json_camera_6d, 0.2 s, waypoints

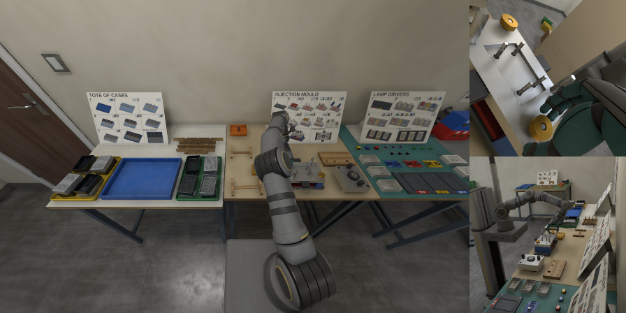R 237 35 752, 0 67 74, 28 71 -64, 39, tips 13 14 104, 19 66 105, 5 65 106. Base. Head 0 48. Camera 675, 0 -67 -74
{"arm": {"position": [0.237, 0.035, 0.752], "rotation": [0.961, -0.206, 0.187, 0.278, 0.715, -0.642], "gripper": 0.039, "thumb": [0.013, 0.014, 0.104], "index": [0.019, 0.066, 0.105], "middle": [0.005, 0.065, 0.106]}, "base": [0.000, 0.000, 0.000], "head": [0.000, 0.837]}

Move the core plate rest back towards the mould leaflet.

{"arm": {"position": [0.236, 0.033, 0.750], "rotation": [0.960, -0.206, 0.188, 0.279, 0.715, -0.641], "gripper": 0.038, "thumb": [0.013, 0.015, 0.104], "index": [0.020, 0.065, 0.105], "middle": [0.005, 0.065, 0.106]}, "base": [0.000, 0.000, 0.000], "head": [0.002, 0.839]}
